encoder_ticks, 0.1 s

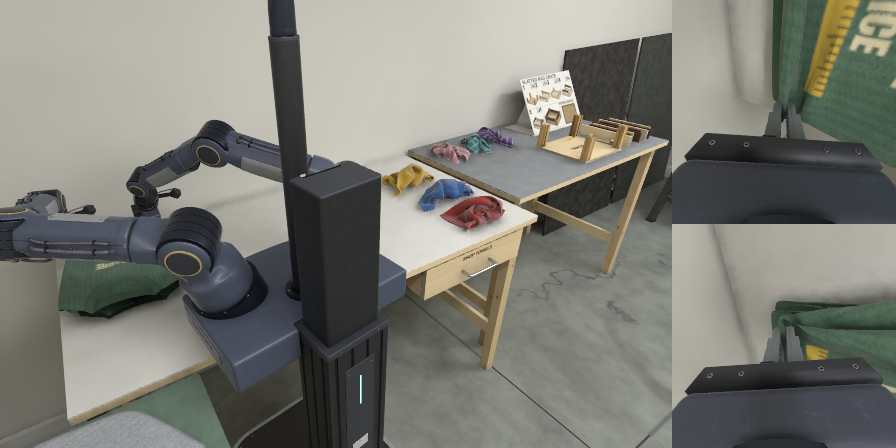R joints -47 87 -32 47 -5 42 141, 638 155 908, 47 -5 -88, -87 9 -48, 7. L joints -129 -68 -119 70 -83 48 -79, 661 391 910, 48 -5 -88, -87 9 -48, 7. Torso joints 592. Base. Camera -683 406 1589, 69 -52 -50, -62 -79 -3
1508,3036,1679,2580,1987,2529,3656,7,578,1278,690,2848,1098,2596,1145,7,592,0,0,2048

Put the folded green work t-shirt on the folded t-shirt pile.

1535,3068,1676,2528,1986,2530,3653,7,577,1208,763,2801,1022,2630,1131,7,594,0,0,2048
